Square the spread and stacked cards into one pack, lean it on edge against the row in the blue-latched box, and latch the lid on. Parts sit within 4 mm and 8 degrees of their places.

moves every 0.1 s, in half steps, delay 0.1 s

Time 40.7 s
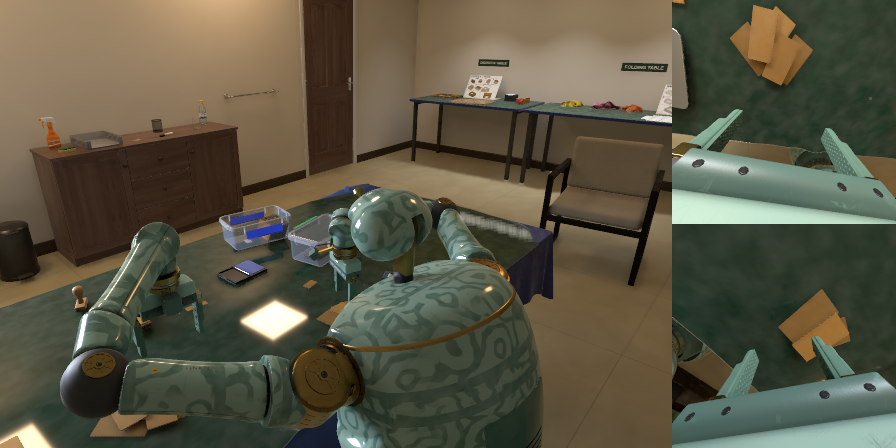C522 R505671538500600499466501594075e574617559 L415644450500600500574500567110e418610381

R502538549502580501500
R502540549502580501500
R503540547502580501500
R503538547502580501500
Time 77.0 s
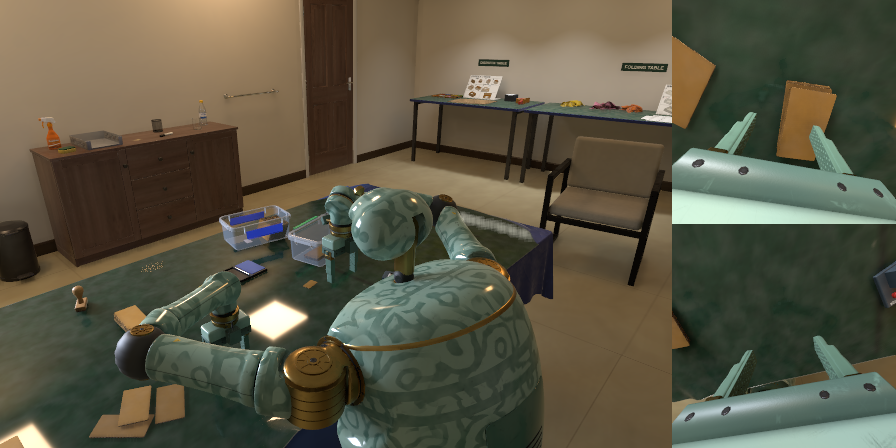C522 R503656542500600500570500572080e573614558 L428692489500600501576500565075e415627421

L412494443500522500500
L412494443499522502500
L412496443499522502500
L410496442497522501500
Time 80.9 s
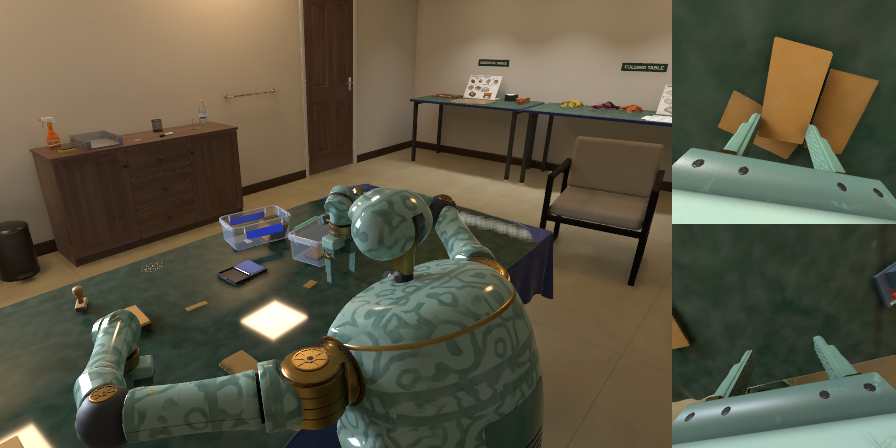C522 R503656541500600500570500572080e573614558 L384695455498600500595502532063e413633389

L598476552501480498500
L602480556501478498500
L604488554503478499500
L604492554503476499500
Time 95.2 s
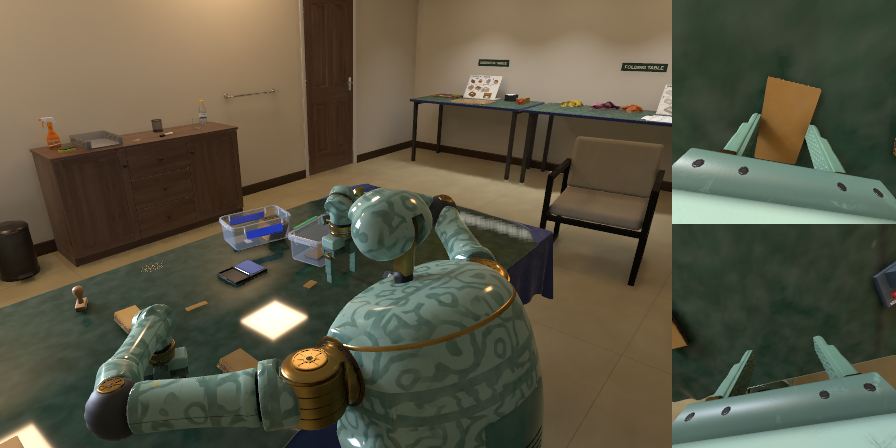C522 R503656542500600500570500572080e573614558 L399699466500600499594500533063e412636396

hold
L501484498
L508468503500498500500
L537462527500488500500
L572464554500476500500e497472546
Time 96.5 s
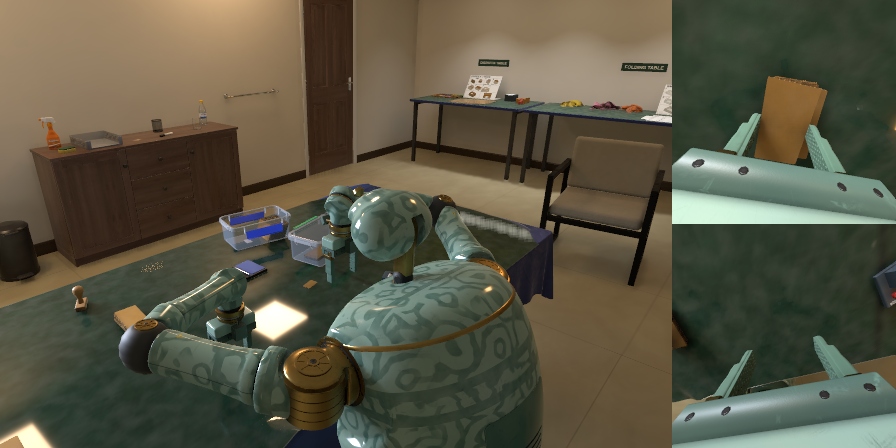C522 R503656542500600500570500572080e572614558 L436691494499600500572501570063e416626426

L502522501
L501508498500500500500
hold
hold
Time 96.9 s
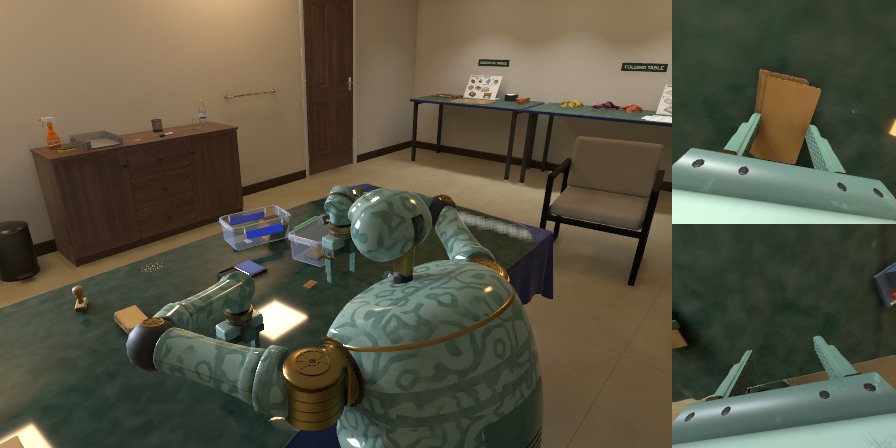C522 R503656541500600500570500572080e572614558 L438694496499600500570500571063e417628428

L498500499500500500527
hold
hold
hold
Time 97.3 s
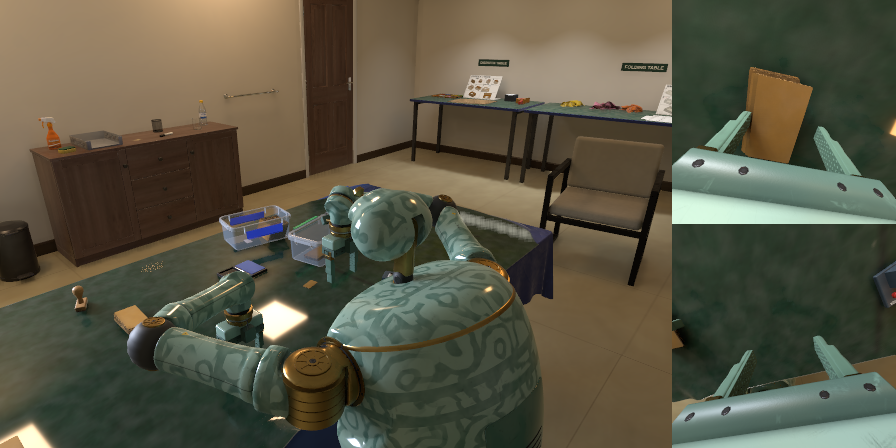C522 R503656542500600500570500572080e573614558 L438694496499600500570501572090e417628428

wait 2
L501500498
L501510498
L499526496
L499536496
L499542496499500496500
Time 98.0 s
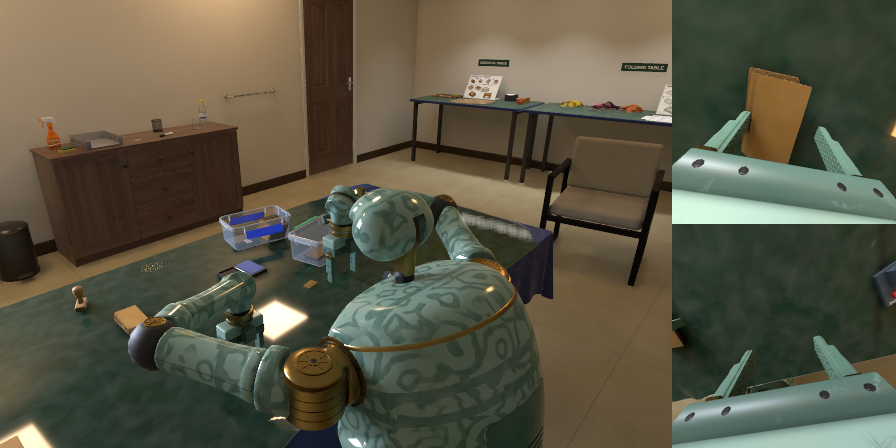C522 R504656541500600500570500572080e573614558 L438695496497600500570502571089e417628428

L497502501500500500500
hold
L499502504503500497500
hold
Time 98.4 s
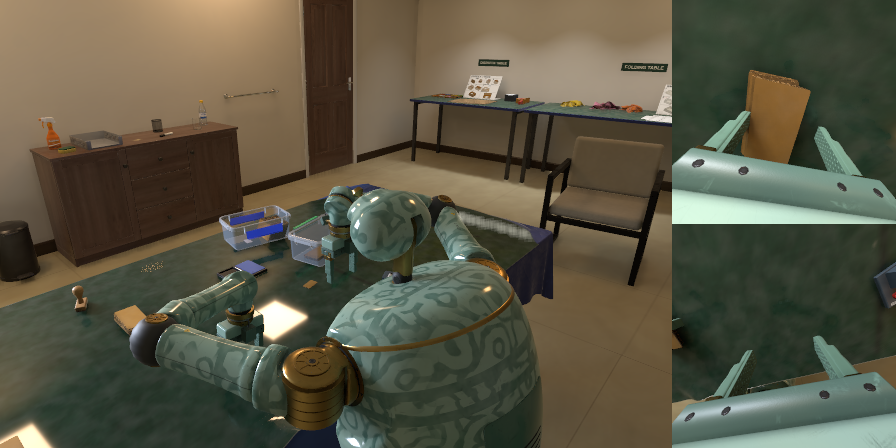C522 R503656542500600500570500572080e572615558 L437695496496600497570505571090e417628430

hold
L501502498
L501492498504498493500
L501480496508498490500
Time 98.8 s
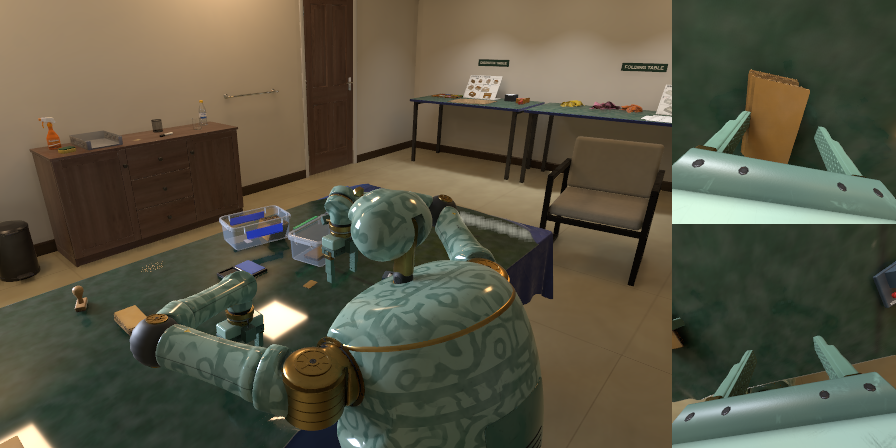C522 R503656542500600500570500572080e573614558 L437695496497600498570504571090e417628430

L494476485
L487482477
L489492482
L496496492
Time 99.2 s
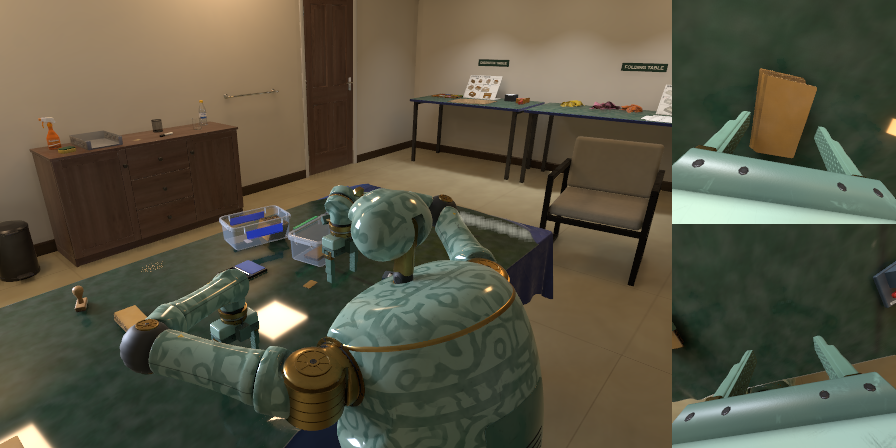C522 R503656541500600500570500572080e573614558 L435691493501600501569499572090e416627424

hold
hold
hold
L499524497500500500505
L499546497497500501500
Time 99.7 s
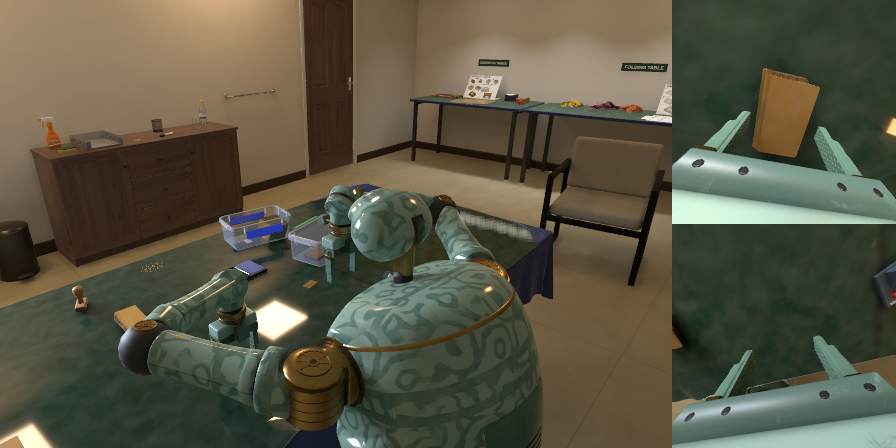C522 R503656542500600500570500572080e573614558 L435693493501600501569499572095e415628423

L499546497
L500530500
L503514499
hold
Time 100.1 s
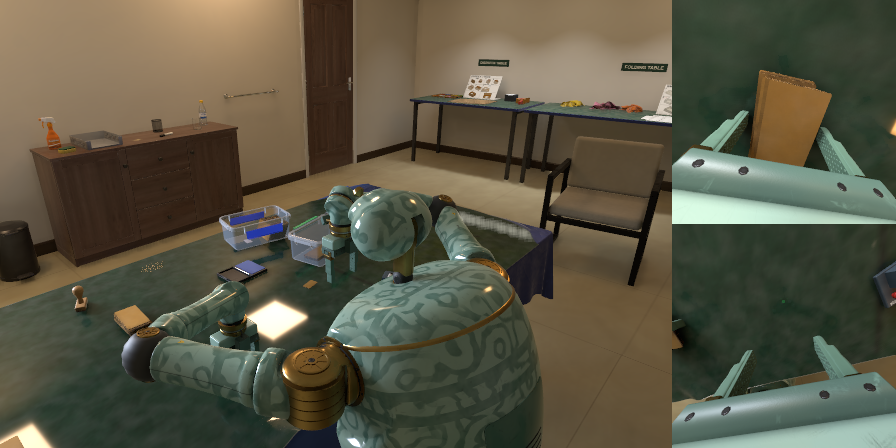C522 R503656541500600500570500572080e573614558 L435699492500600499570500572095e415631424

hold
L501500498
L501498498
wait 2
L503498499500500500462
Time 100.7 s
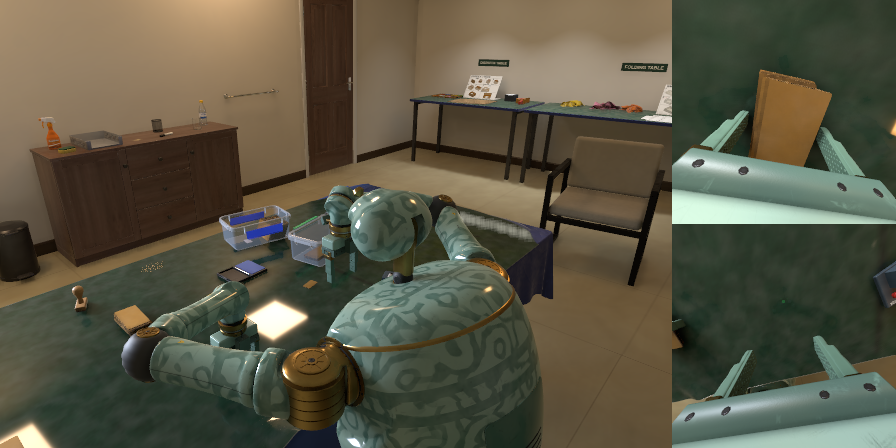C522 R503656542500600500570500572080e573614558 L435699492500600499570500572095e415631424

hold
L500498500
hold
hold
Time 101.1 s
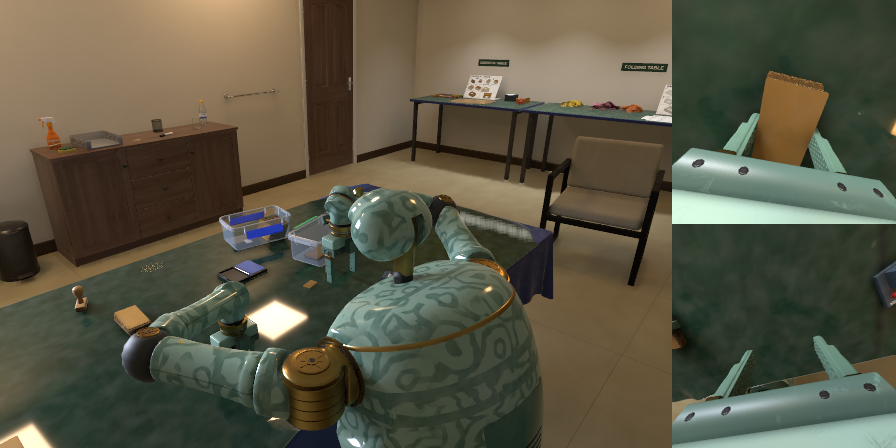C522 R503656542500600500570500572080e573614558 L435699492500600499570500572064e415631424

L503498499500500500493
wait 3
L500476500
L496450494501500503500
L476432471499500516500
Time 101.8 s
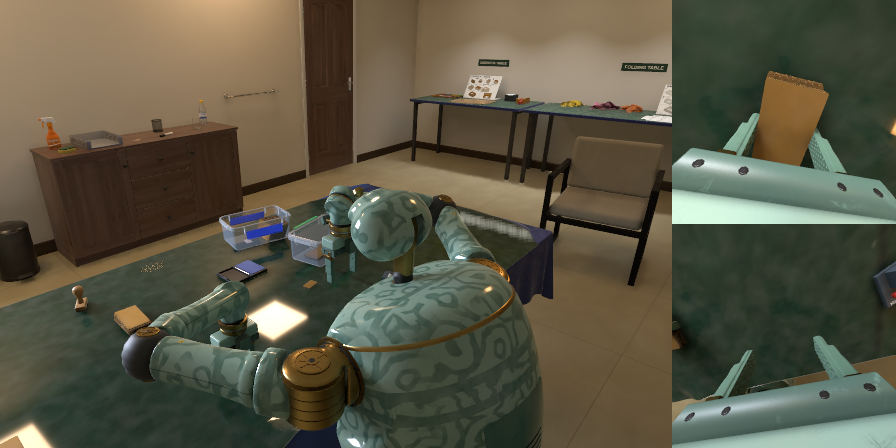C522 R503656542500600500570500572080e573614558 L435698492500600499570500572064e415630424

L455428447494500532500
L442424434491500539500
L439422431488498542500
L441422431488498542500
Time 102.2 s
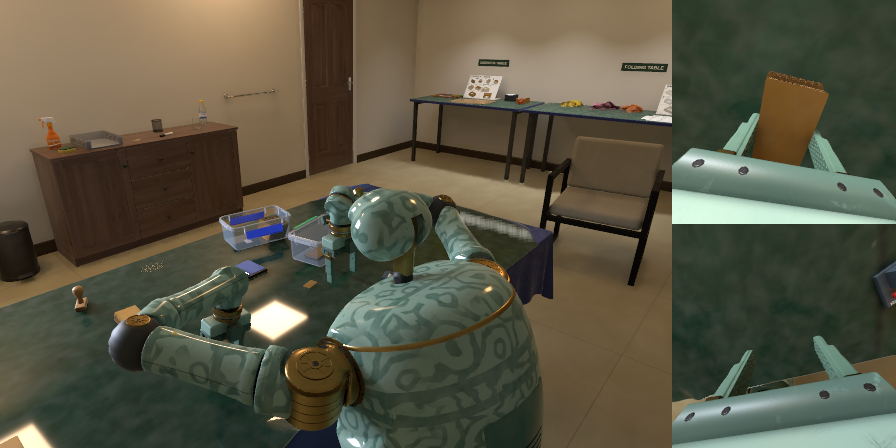C522 R503656542500600500570500572080e573614558 L427683483481598497568515571064e414619417

L441420431490500543500
L441420431490500541500
L441420431490498541500
L442418430490498543500
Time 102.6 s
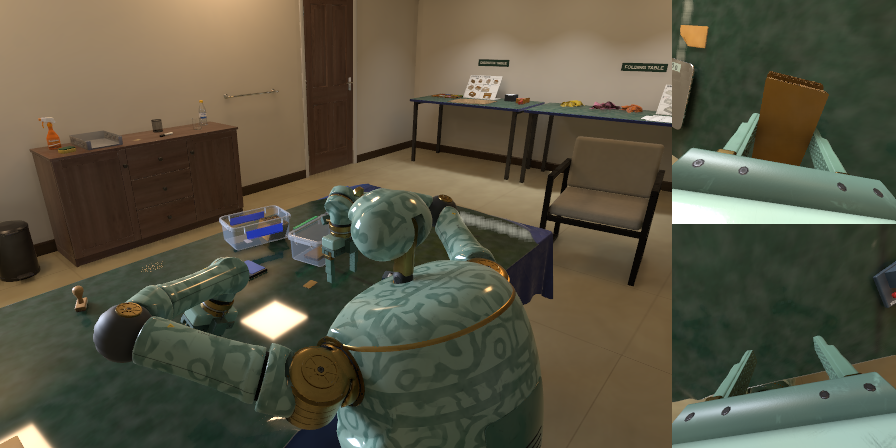C522 R503656542500600500570500572080e573614558 L415666469454588491560539570064e416607407

L446422435490498541500
L465448459493500527500
hold
L499498497
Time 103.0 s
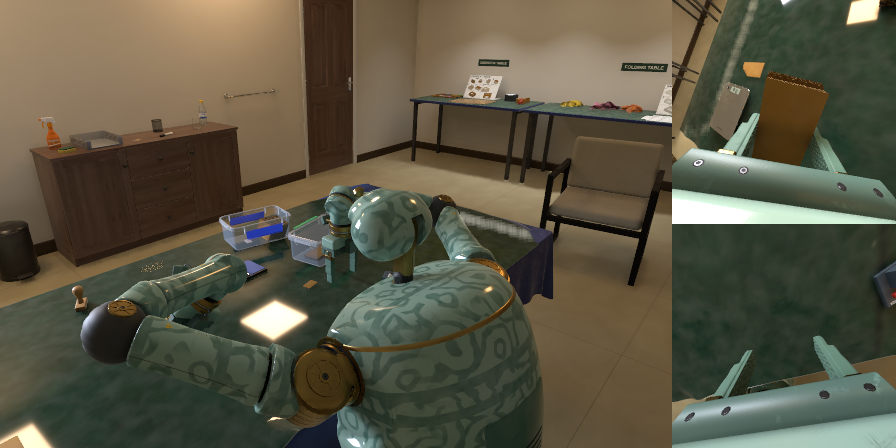C522 R503656541500600500570500572080e573614558 L405652457433573487548556567064e418600397

hold
L501498498
hold
hold
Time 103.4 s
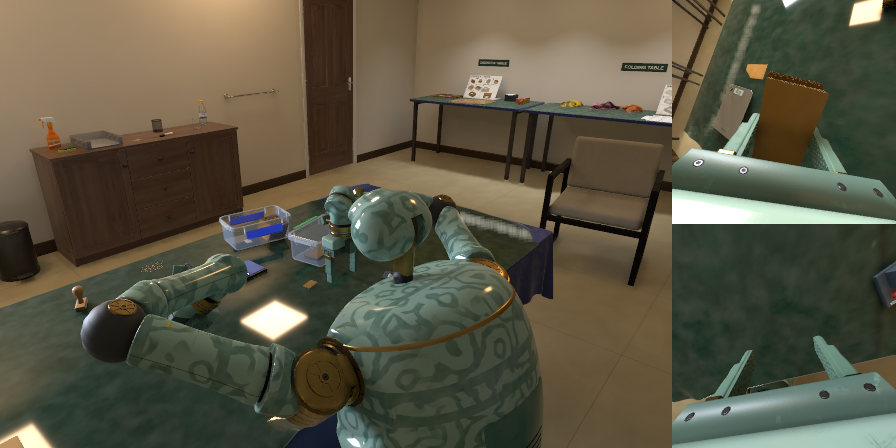C522 R503656541500600500570500572080e573614558 L404652457432572486547557567064e418600397

hold
B500498500
B500495500
B499491500
B499488501
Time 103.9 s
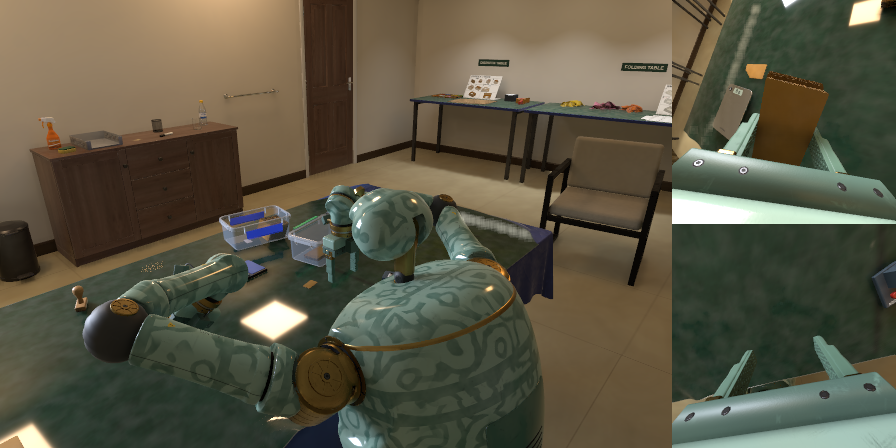C522 R504656542500600500570500572080e573614559 L405652458432572486547557567064e419600398

B499484501
B499480501
B499477502
B499474502
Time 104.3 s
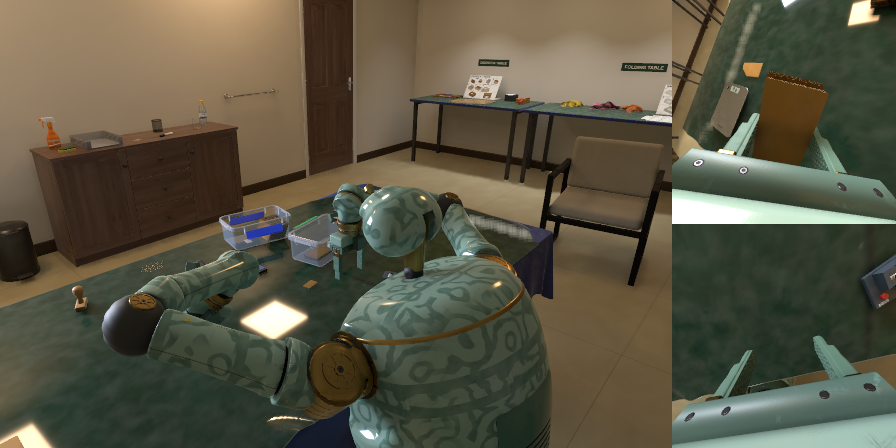C522 R510656547500600500569500572080e578614563 L411652462432572486547557567064e424600402

B498470502
B498466502
B498462502
B498460502
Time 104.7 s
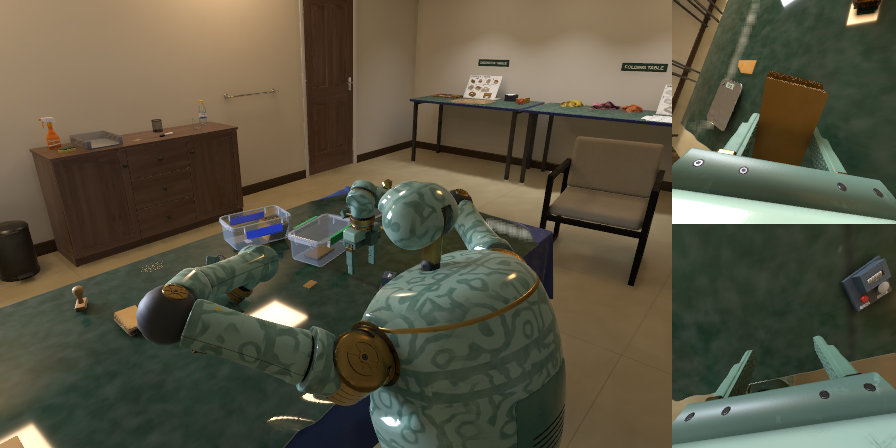C522 R519656555500600500569500572080e587614570 L421652469432572485547557567064e434600408

B498457503
B497454503
B497450503
B497448503
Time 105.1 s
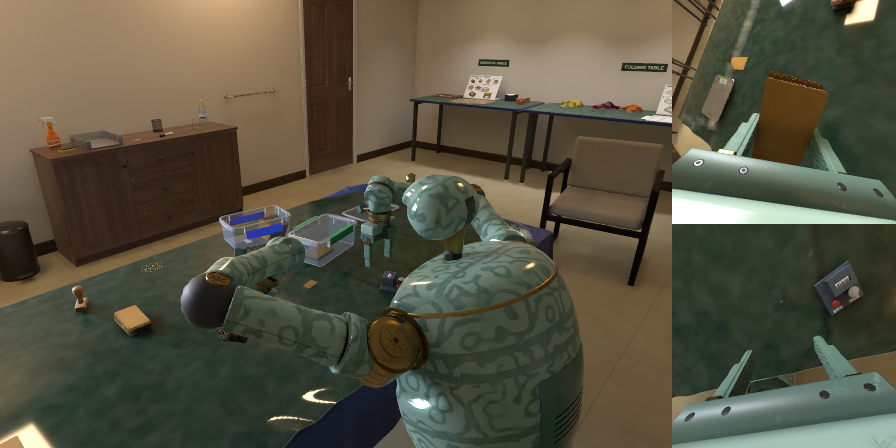C522 R532656566500600500568500573080e600614582 L435652479433572485546557568064e448600419

B497446503
B497443504
B497441504
B497438503
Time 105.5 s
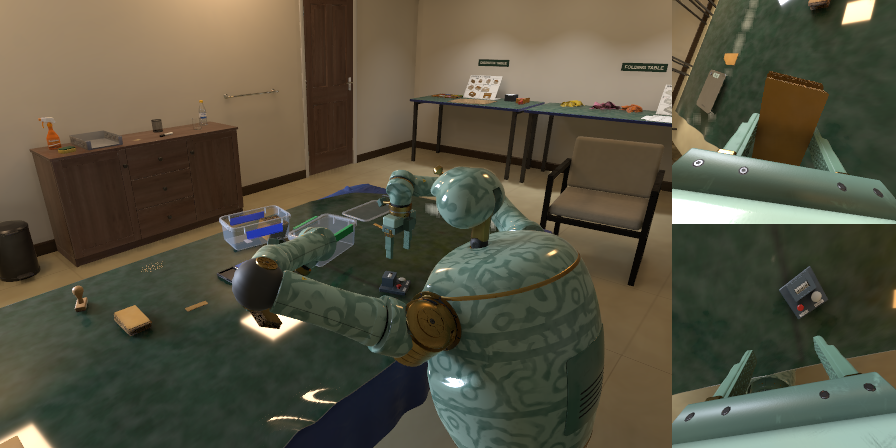C522 R549656580500600500568500574080e616614597 L453652493433572484545557568064e466600432

B497437504
B496434504
B496432504
B496431504
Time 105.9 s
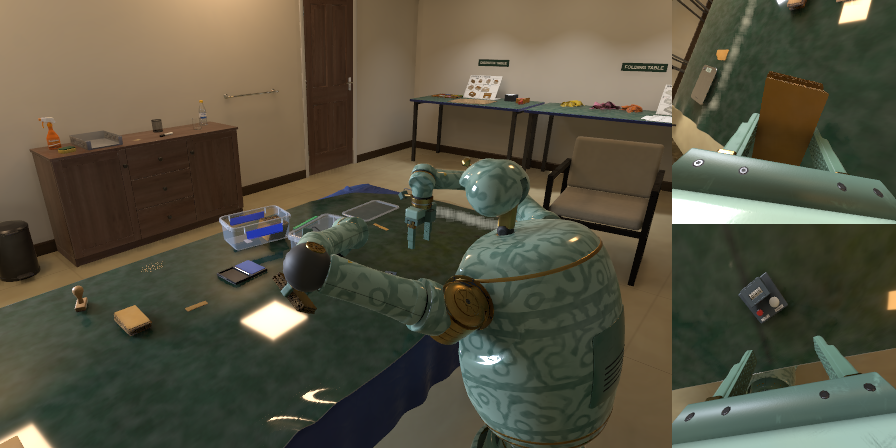C522 R569656597500600500567500574080e635614614 L473652509433572483545557569064e487600448

B496429505
B496428505
B496428504
B496427504
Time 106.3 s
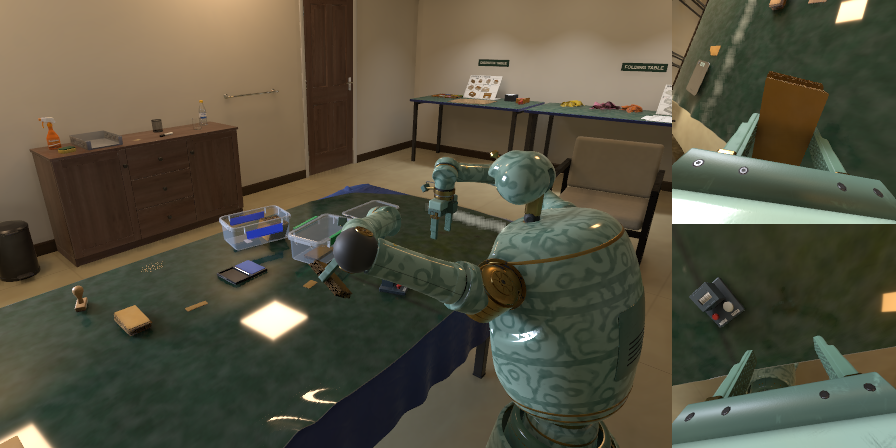C522 R590656616500600500566500575080e656614633 L496652526433572482544558569064e510600465

B497426505
B497425505
B496426504
B495424504
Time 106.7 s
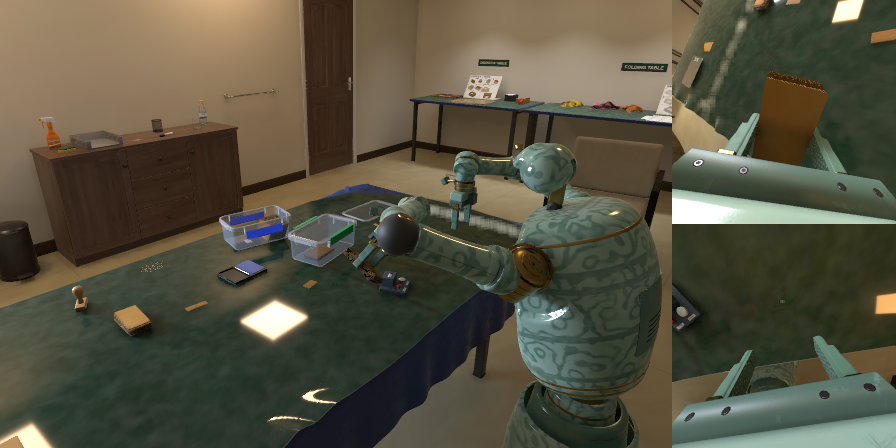C522 R611656636500600500565500576080e677614654 L518652545433572482543557570064e533600484

B496425504
B496425505
B496425505
B496426505
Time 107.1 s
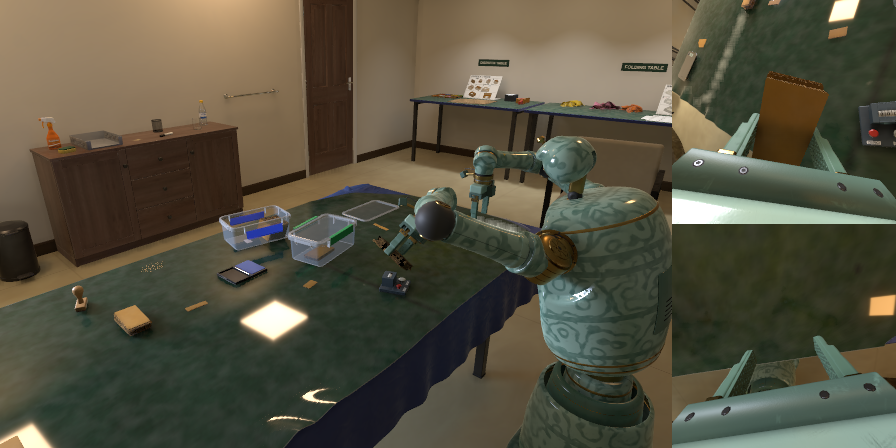C522 R633656657500600500564500577080e699614676 L541652564434572481542557570064e557600504

B496427505
B496428504
B496428504
B497431504
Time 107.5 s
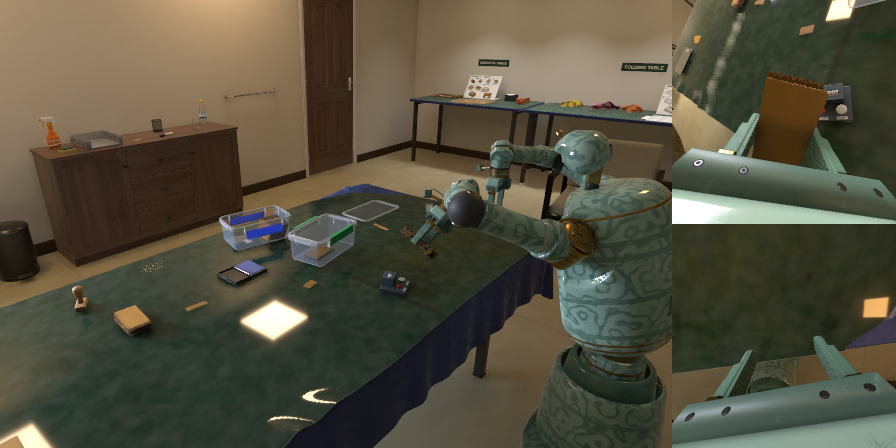C522 R654656677500600500563500578080e719614697 L564652583434572480541557571064e580600523

B497432504
B496434504
B496435504
B497438504
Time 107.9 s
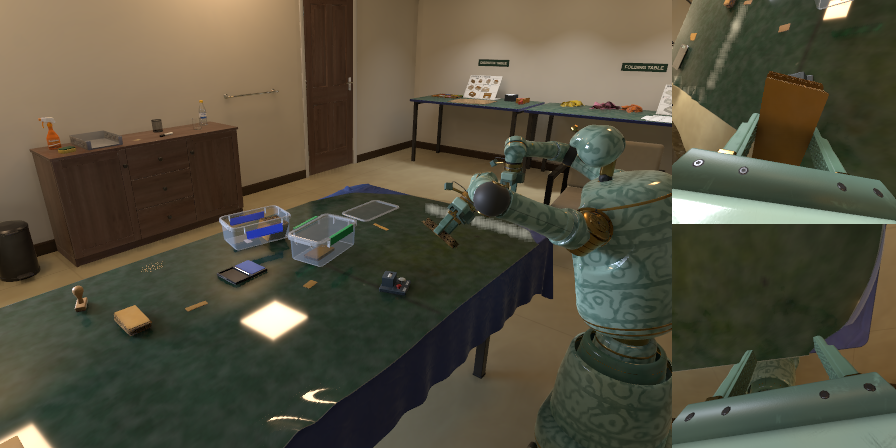C522 R674656696500600500562500579080e739614717 L584652601434572479540558571064e602600541

B497440504
B497442504
B497445503
B497447503
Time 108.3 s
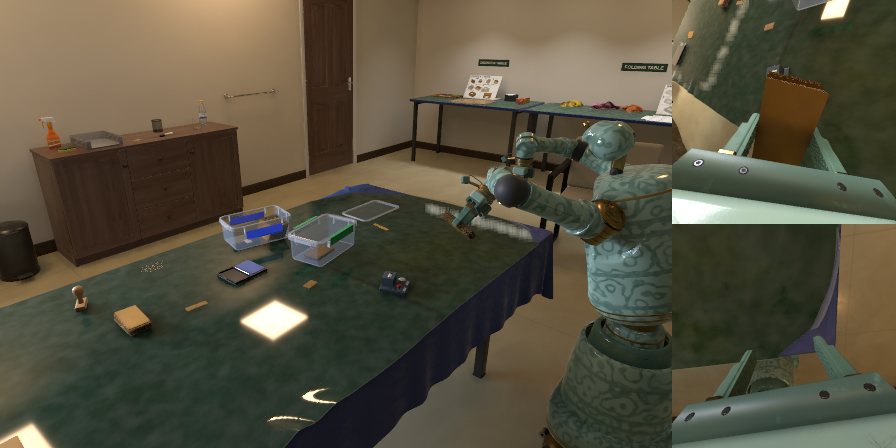C522 R690656713500600500561500579080e755615735 L602652617434572478539557572064e620600558

B497450503
B497453503
B498455503
B498458502
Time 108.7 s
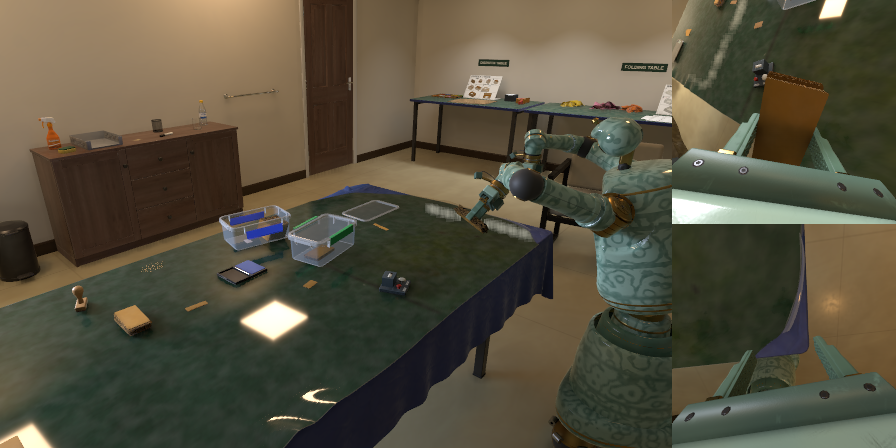C522 R704656727500600500560500580080e769614750 L616652630434572478539557572064e636600572

B498461502
B498465502
B498469502
B498472502
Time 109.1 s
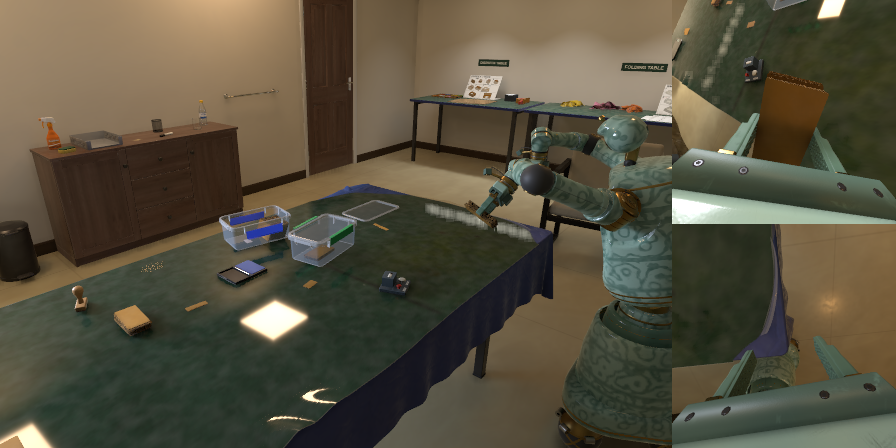C522 R714656738500600500560500580080e780614762 L627652641435572477538557572064e648600583

B499476502
B499479501
B499482501
B499486501
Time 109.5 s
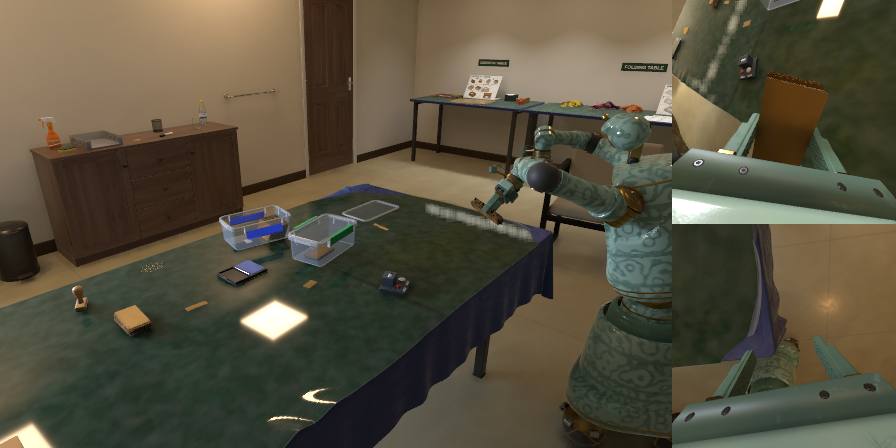C522 R721656745500600500559500580080e786614770 L634652648435572477538557573064e655600590

B499490501
B500493500
hold
hold
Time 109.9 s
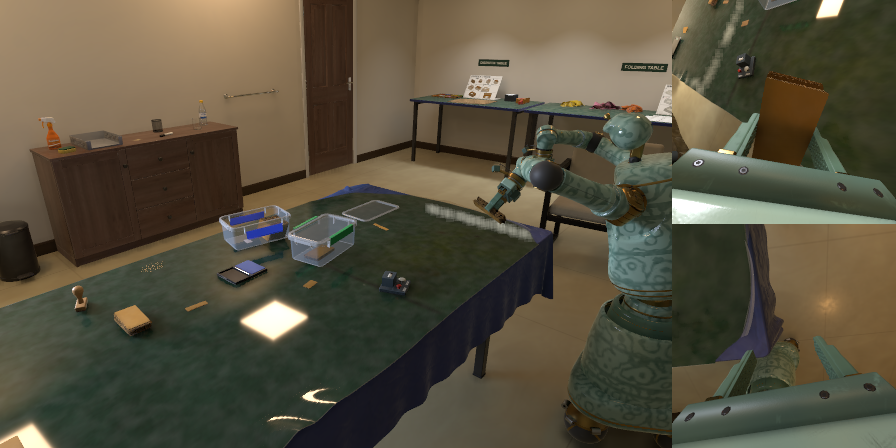C522 R723656747500600500559500581080e790614773 L637652650435572477538557573064e659600593

B500499501
B501497503
B501495503
B501494503
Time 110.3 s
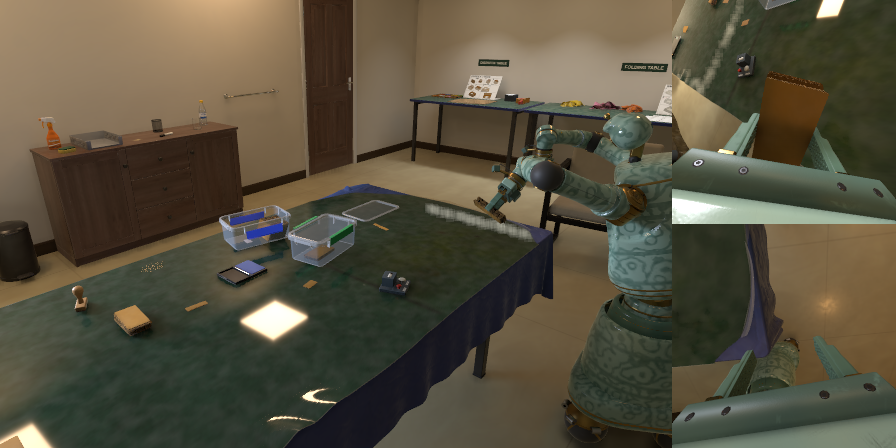C522 R723656748500600500559500581080e789614774 L637652650435572477537557573064e659600593

B502493504
B503491506
B503490506
B502490506
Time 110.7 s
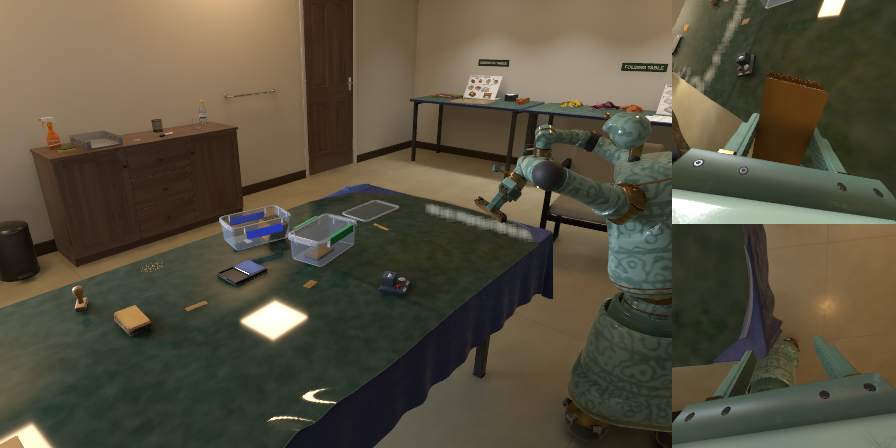C522 R723656750500600500558500582080e789614776 L638652651435572476536557573064e661600594

B502490506
B503490506
B503490506
B502490506
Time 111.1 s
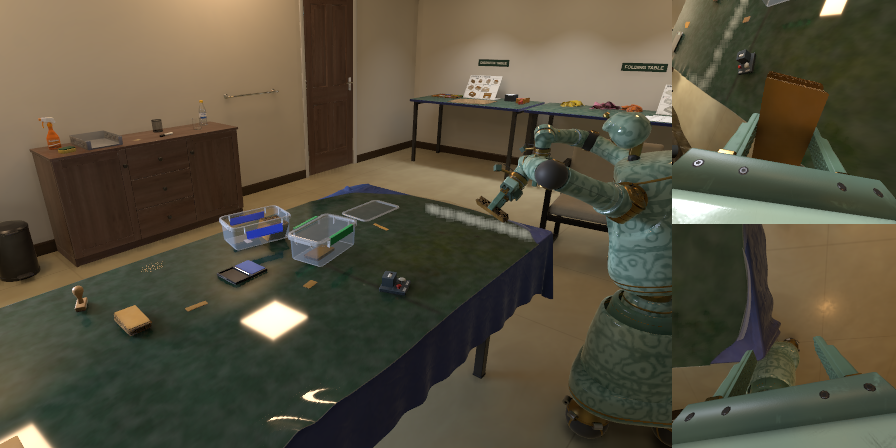C522 R723656753500600500556500583080e788614780 L640652652436572475535557574064e664600596

B502491506
B502492505
B502492504
B502493504
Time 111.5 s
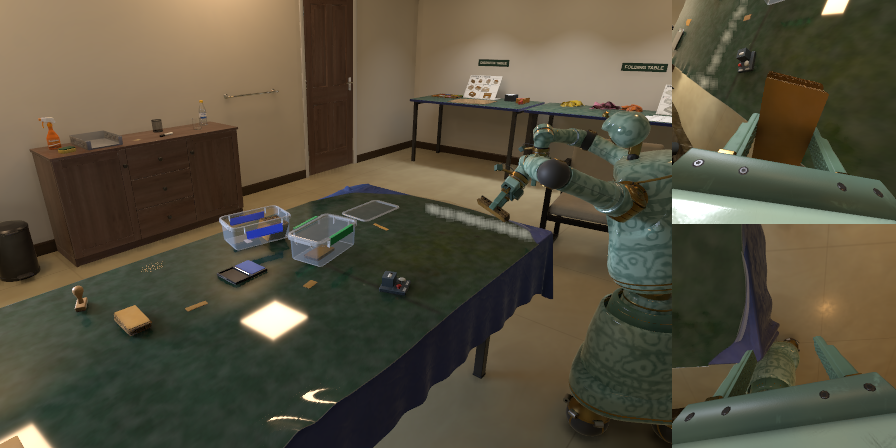C522 R723656755500600500555500583080e788614784 L641652653436572474534557575064e666600597

B502495503
B501496502
hold
B500499501
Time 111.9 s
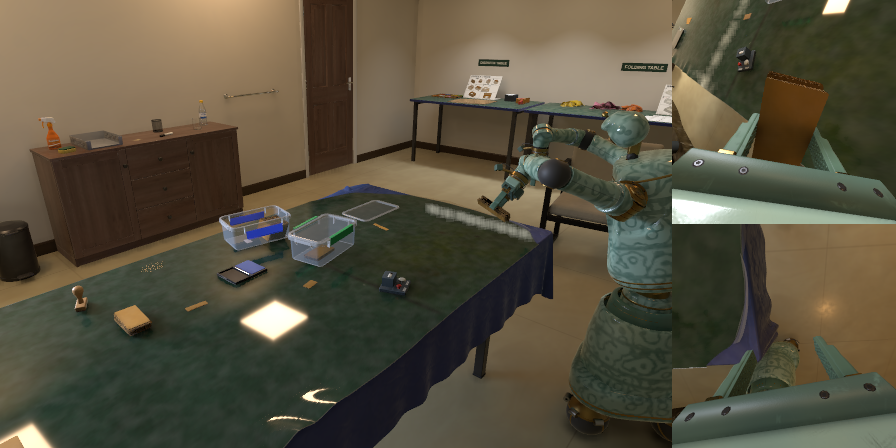C522 R722656756500600500554500584080e787614786 L642652654436572473533557575064e667600598

hold
B501498502
B501496502
B501494503
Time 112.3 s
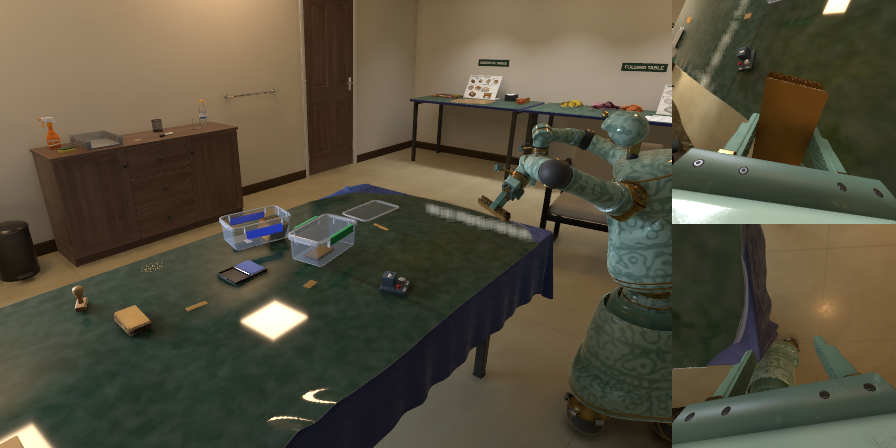C522 R722656757500600500554500584080e787614786 L642652654436572473533557575064e668600598

B502494504
B502493505
B502492505
B502490505
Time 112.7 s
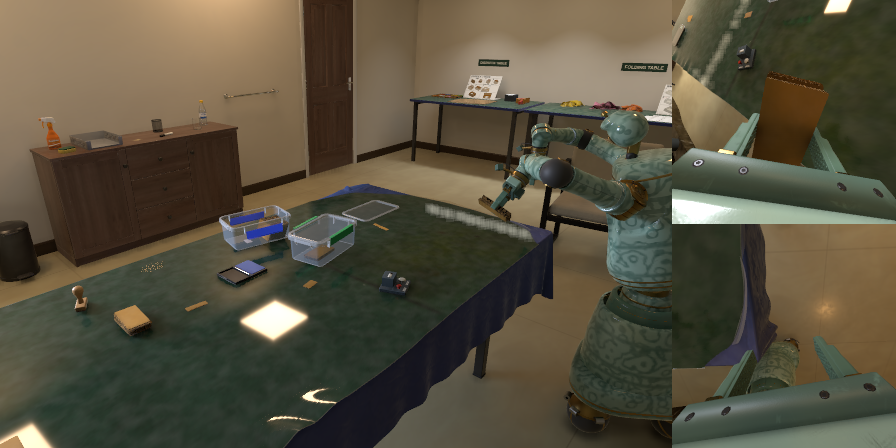C522 R722656758500600500553500585080e787614789 L643652655437572472532557575064e669600599

B503490506
B503490506
B503490506
B502490506
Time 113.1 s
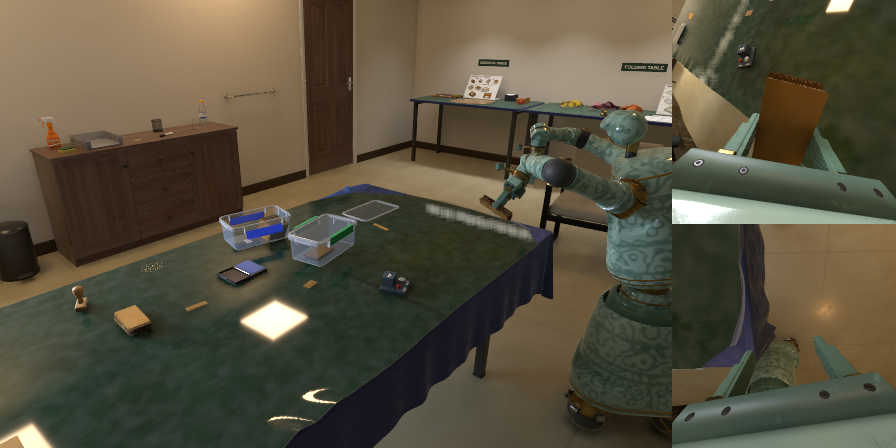C522 R722656761500600500552500586080e786614792 L645652656437572471531557576064e672600601

B502490506
B503490506
B503491506
B502492505
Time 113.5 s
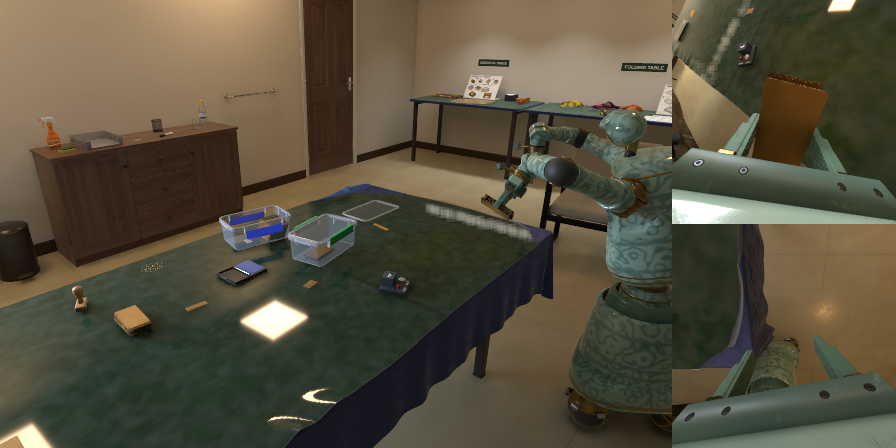C522 R721656764500600500550500587080e785614796 L646652657438572470529557576064e674600603

B501494504
B501495503
B501496502
B501497501
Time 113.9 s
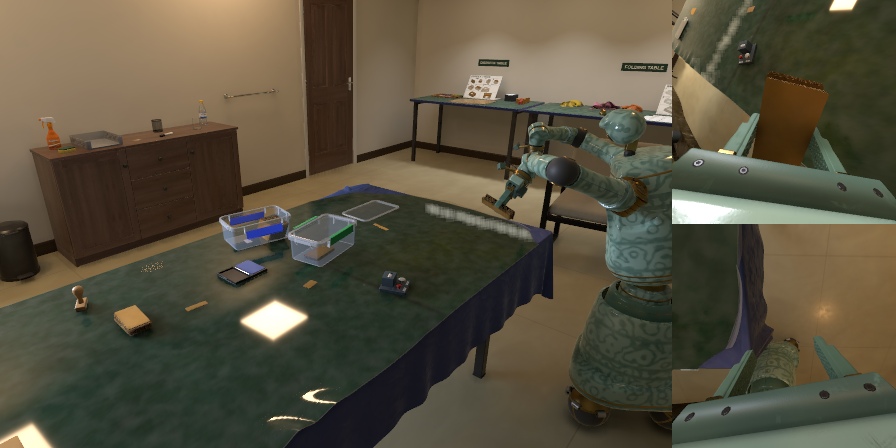C522 R721656765500600500549500587080e784614798 L647652658438572469529557577064e676600604

hold
B500499501
B500498502
B501497502
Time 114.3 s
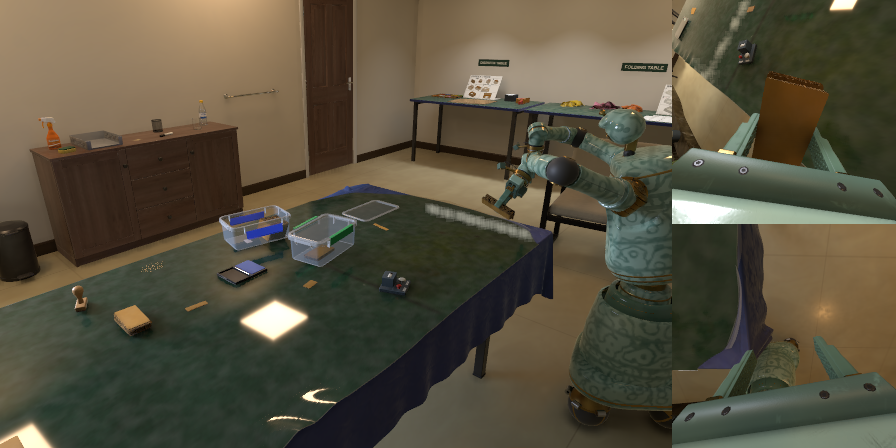C522 R721656766500600500549500587080e784614799 L647652658438572469528557577064e676600605

B502495503
B502494504
B502493504
B502491505
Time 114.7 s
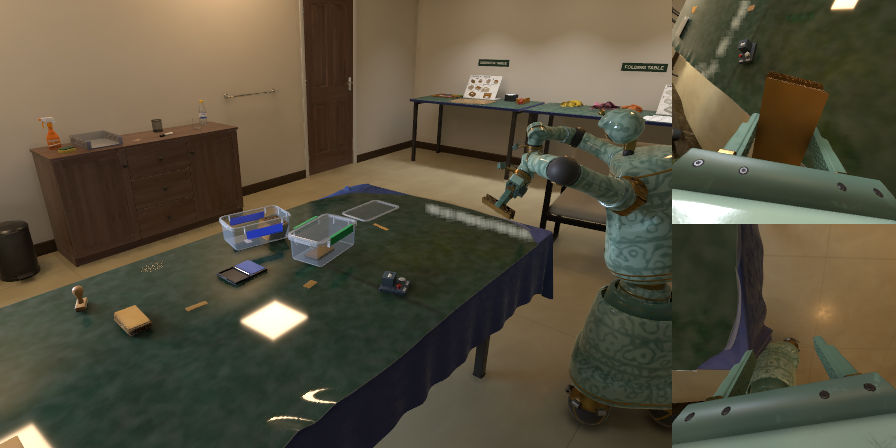C522 R721656767500600500548500588080e783614801 L648652659438572468528557577064e677600605

B502490506
B502490506
B503490506
B503490506
